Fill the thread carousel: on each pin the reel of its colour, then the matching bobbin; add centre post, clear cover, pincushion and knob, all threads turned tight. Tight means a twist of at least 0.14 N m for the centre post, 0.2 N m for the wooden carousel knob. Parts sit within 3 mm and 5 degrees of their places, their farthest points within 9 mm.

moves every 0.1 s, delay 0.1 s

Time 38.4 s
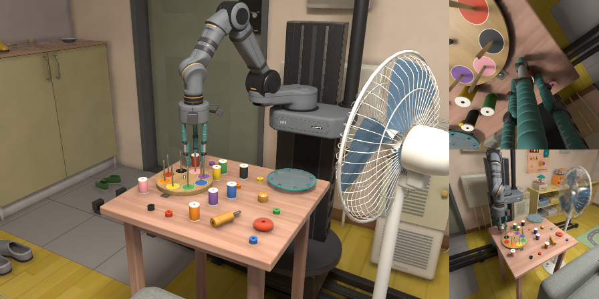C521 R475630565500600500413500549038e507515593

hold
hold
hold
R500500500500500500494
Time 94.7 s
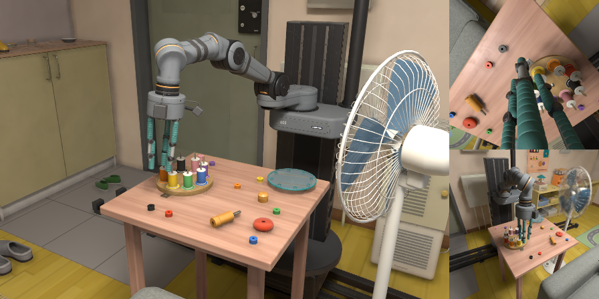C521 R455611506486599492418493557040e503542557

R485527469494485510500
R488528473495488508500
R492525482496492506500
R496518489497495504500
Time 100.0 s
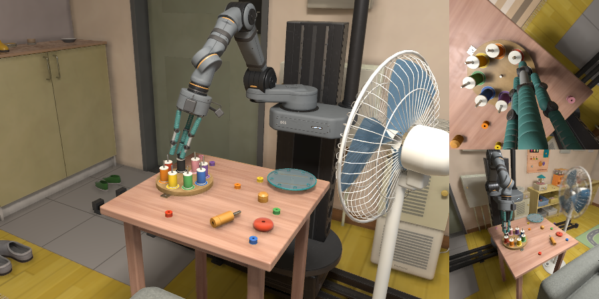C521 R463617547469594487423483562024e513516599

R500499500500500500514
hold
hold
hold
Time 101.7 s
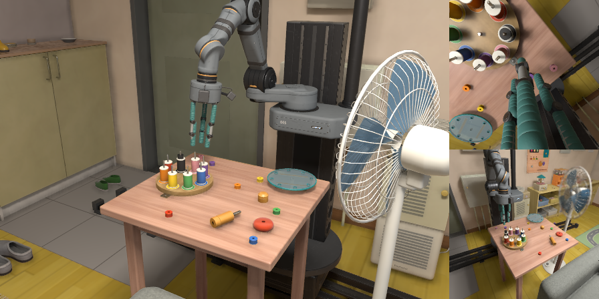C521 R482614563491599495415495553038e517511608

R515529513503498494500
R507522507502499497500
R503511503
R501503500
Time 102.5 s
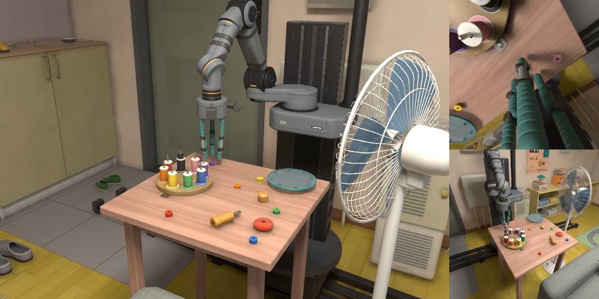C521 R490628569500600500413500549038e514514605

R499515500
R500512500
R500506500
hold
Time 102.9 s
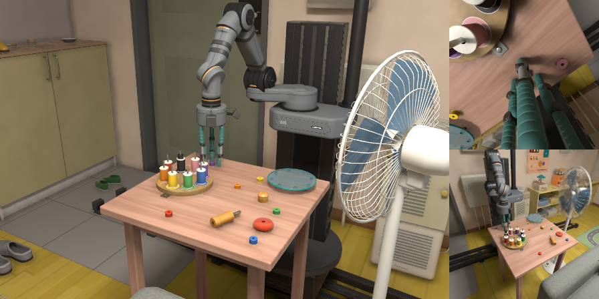C521 R489634569500600501413500549038e512516601

R500500500
hold
R500500500500500500477
hold
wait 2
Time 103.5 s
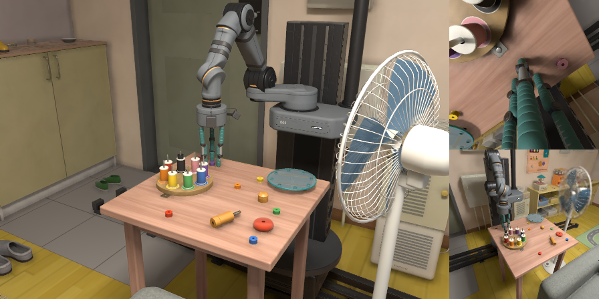C521 R489634569500600501413500549032e512517601

hold
hold
hold
hold
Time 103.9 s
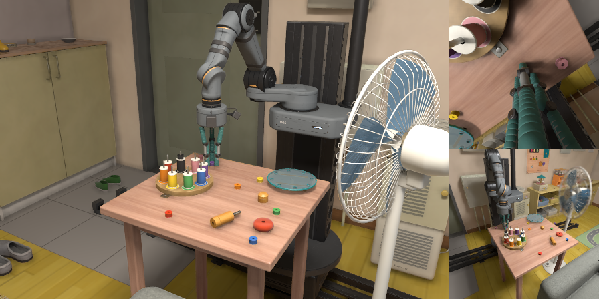C521 R489634569500600501413500549019e512517601

R500499500
R500492499
R500483498
R499472492
R497464484
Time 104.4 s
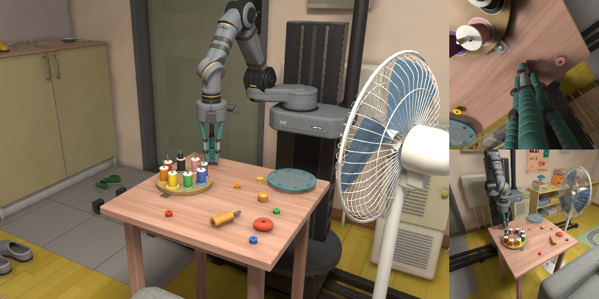C521 R489628568500600500413500549019e513515603

R495464475
R493468468e501502488
R493474462500500500500
R493479459
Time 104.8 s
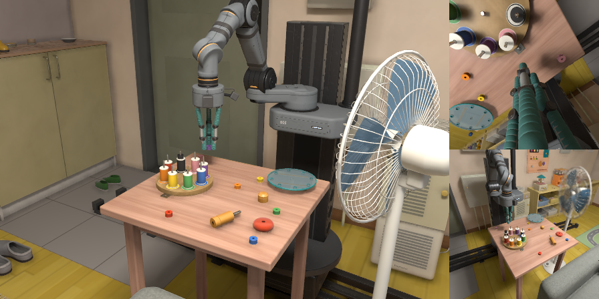C521 R487613556500600500413500549019e515513601

R492487459
R492494461
R494502472
R497507484
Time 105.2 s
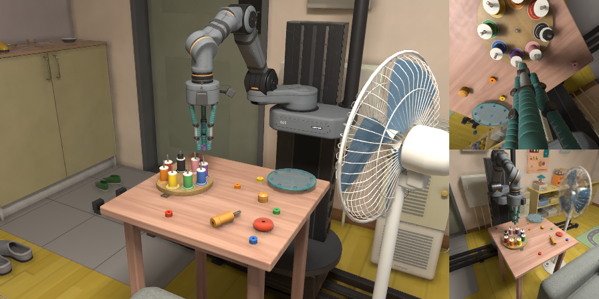C521 R484608539501600501413500549019e513517589

R499506494
hold
R500500500
hold
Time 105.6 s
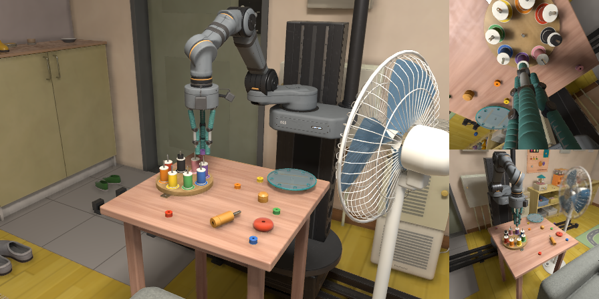C521 R483610537500600500413500549019e512519585

hold
R501503500
R502506500
R501509500
R500510500
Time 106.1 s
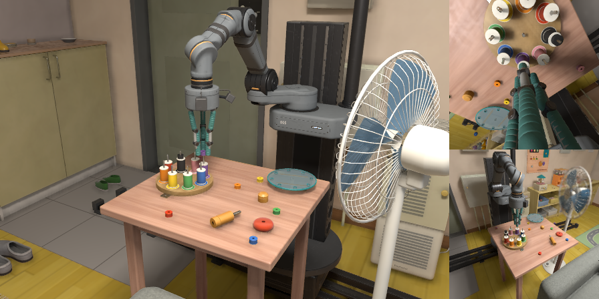C521 R484612537500600500413500549019e512520585

R500514500
R500516500
R500511500
hold
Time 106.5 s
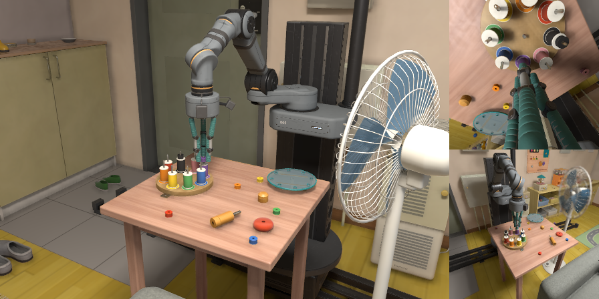C521 R484617537500600500413500549019e511521583

hold
hold
R500500500500500500519
hold
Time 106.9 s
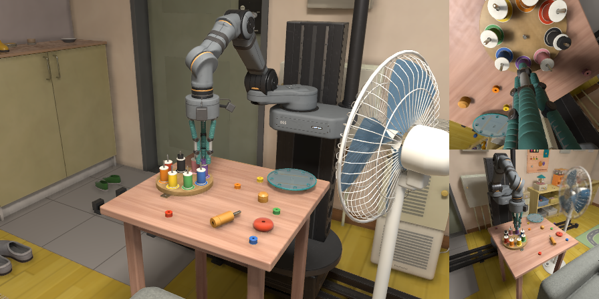C521 R484618537500600500413500549019e511522583

hold
hold
hold
hold
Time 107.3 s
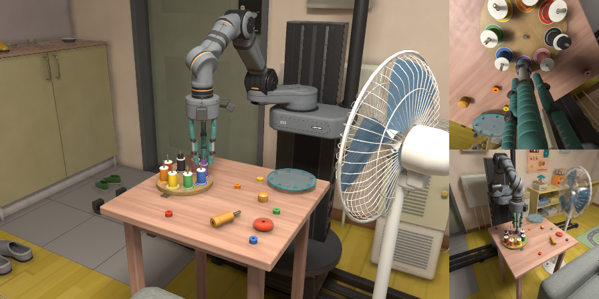C521 R484618537500600500413500549038e511522583

R500498500
R501490499
R504483498
R513484494
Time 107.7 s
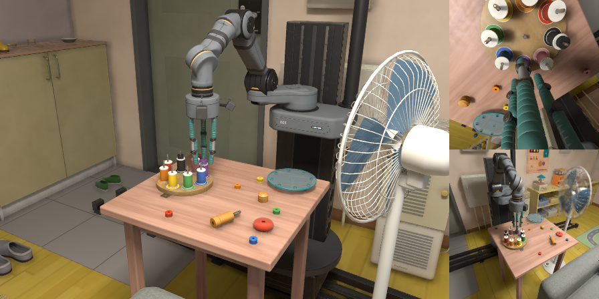C521 R484616537500600500413500549038e512521584

R522490490
R532504485
R539518482
R539527481
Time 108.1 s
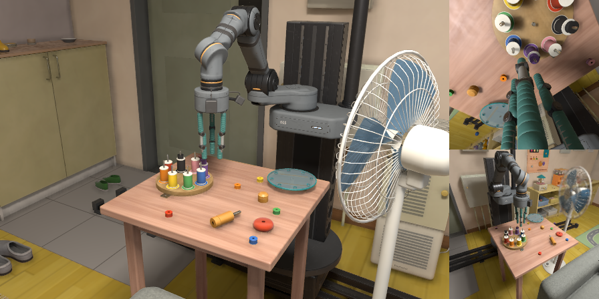C521 R493613532500600500413500549038e517519582

R536530483e512512483
R526526488
R516520493
R508511497
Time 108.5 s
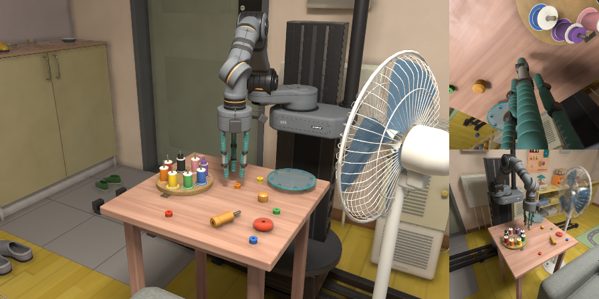C521 R508625525500600501413499549038e522523575

hold
hold
hold
R499506499
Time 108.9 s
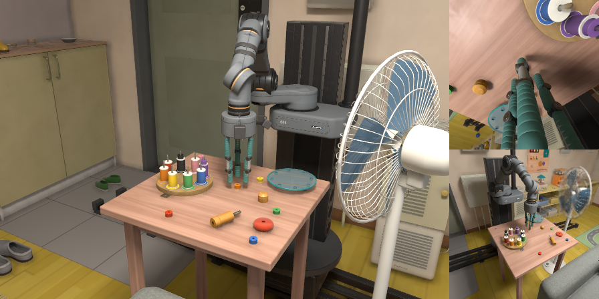C521 R510628525500600500413500549038e523524574

R499513499
R500515500
R500512500
R500506500
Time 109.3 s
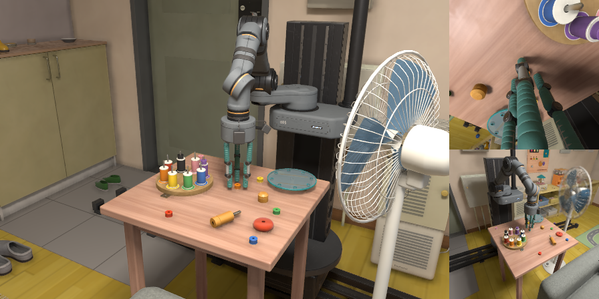C521 R510632524500600500413500549038e523526572

hold
hold
R500500500500500500478
hold
hold
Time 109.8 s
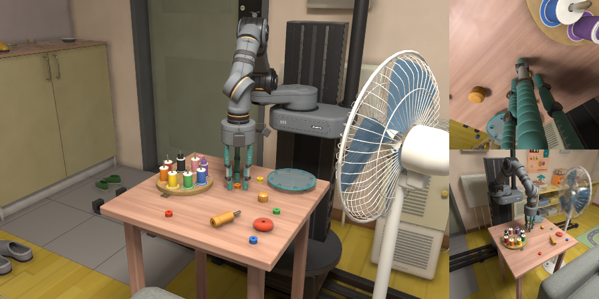C521 R510634524500600500413500549037e522527571

hold
hold
hold
R500498500
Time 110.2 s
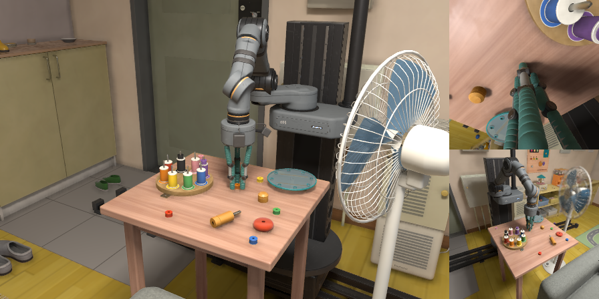C521 R510634524500600500413500549019e522527571

R499489500500500500496
R496478501
R487465501500497500500
R477458502500495500500
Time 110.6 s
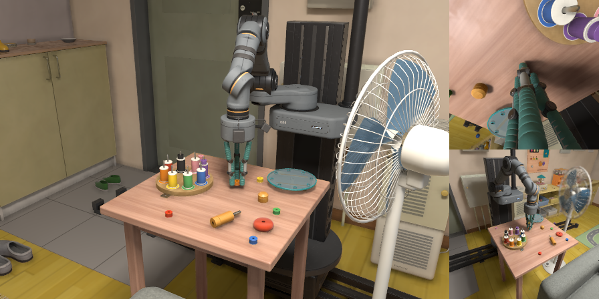C521 R509629524500600500413500549019e523524573

R466461502501493500500
R458468503501491500500
R451476503500490500500
R447483504500490500500
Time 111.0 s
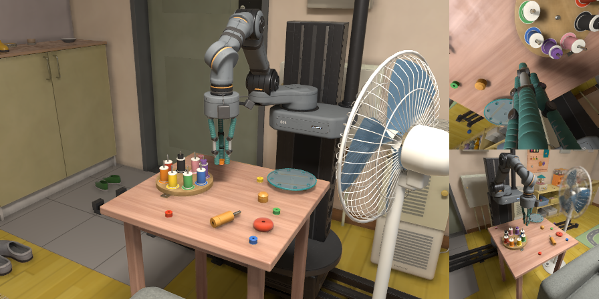C521 R496612525500600500408500540019e518521577

R446489504500489501500
R445494504500489501500
R444499504500489501500
R447504504500489501500
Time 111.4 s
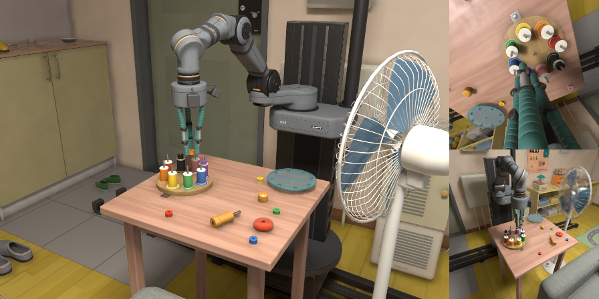C521 R472606527501600500403501524019e506526575

R460510503500492501500
R474512501500495501500
R488508500
R496503500500499501500
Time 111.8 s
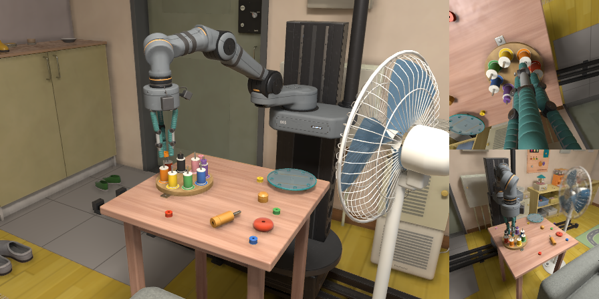C521 R455610529501600500401501512019e496537570

R500500500
hold
hold
R500504500
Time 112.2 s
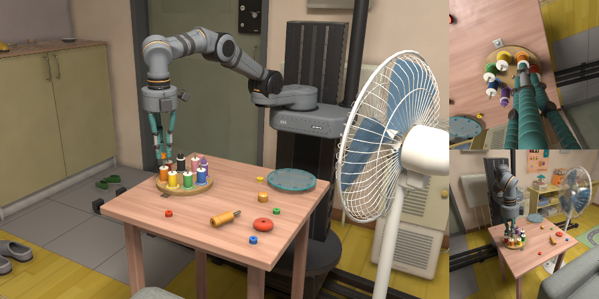C521 R454610529500600500401500511019e495538570

R501507500
R501511500
R500513500
R500514499
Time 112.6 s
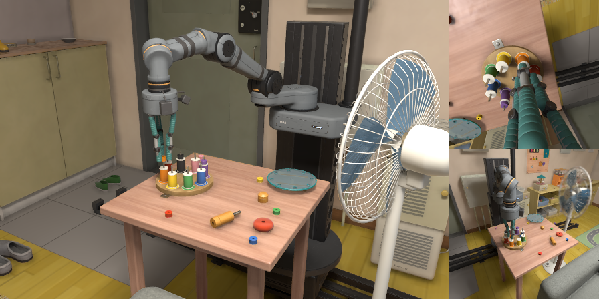C521 R454613529500600500401500511019e495538571

R500513500
R500508500
hold
hold
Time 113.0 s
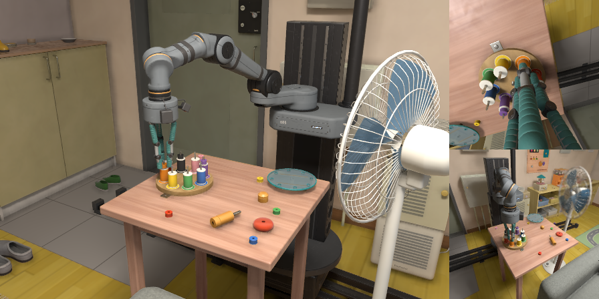C521 R454618529500600500401500511019e495539571

R500500500
R500500500500500500521
hold
hold
hold
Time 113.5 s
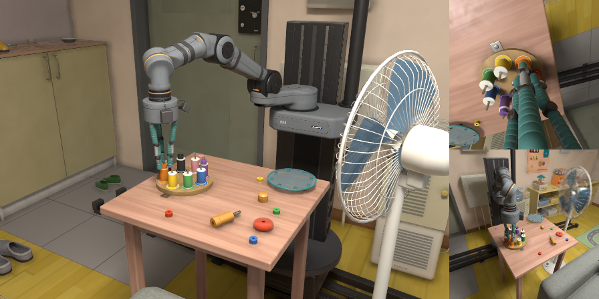C521 R454618529500600500401500511025e495539571

hold
hold
R500499500
R500491500
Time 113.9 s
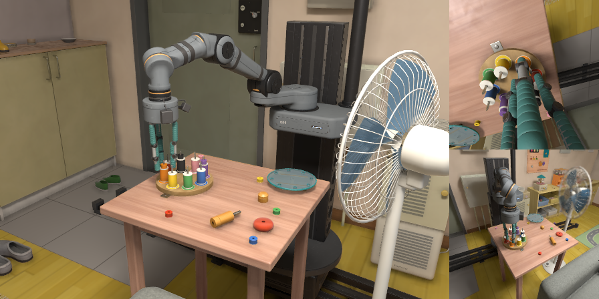C521 R454618529500600500401500511040e495539571

R500482498
R501478492499502501500e503500496
R502480483498503503500e506502493
R505489471496505505500
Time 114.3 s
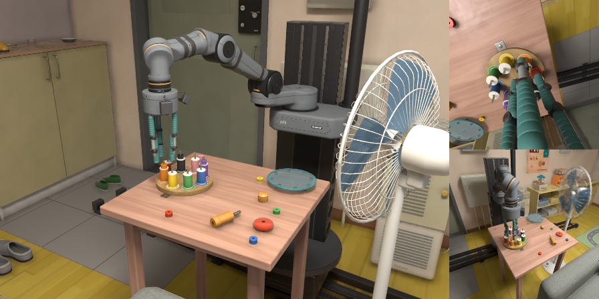C521 R454611526499600499401499513040e496538570

R507499459494508506500
R508508454493509507500
R507515453492508507500
R507519454492508507500
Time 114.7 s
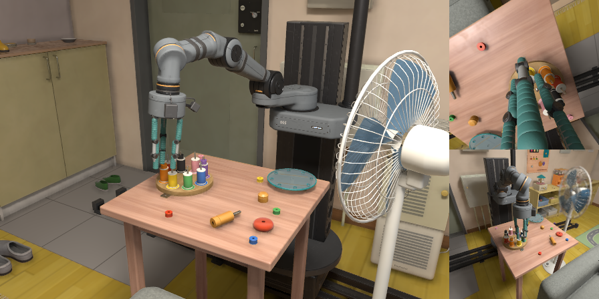C521 R457611509489599491403491524040e501540563

R507521454492508507500
R506523455493508507500
R505523460493507507500
R504520470495505505500
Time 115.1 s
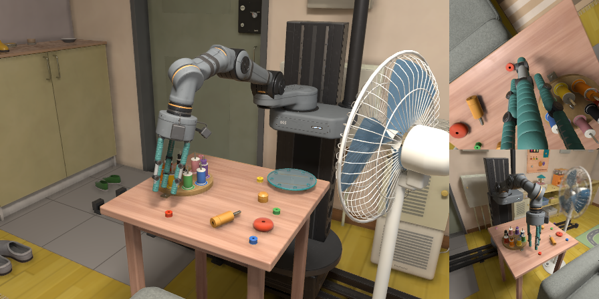C521 R460621489478596483408485537040e506548554

R502515480496504503500
R500508490
R500503497499500501500
hold
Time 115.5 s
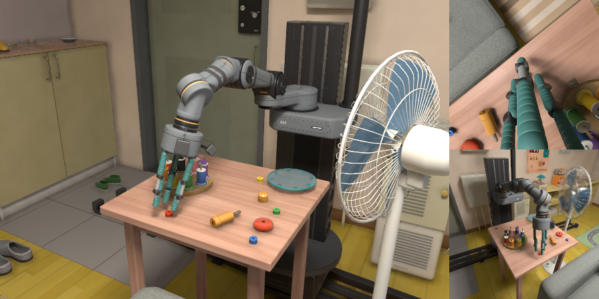C521 R461626482473594480411483542040e509554548

hold
R500507500
R501513500e498509500
R500515500
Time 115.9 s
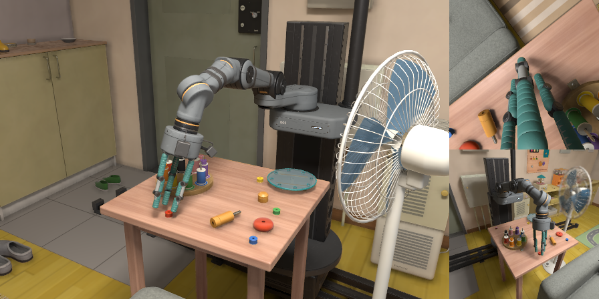C521 R462628482473594480411483542040e509554549

R499512500
R500507500
hold
hold
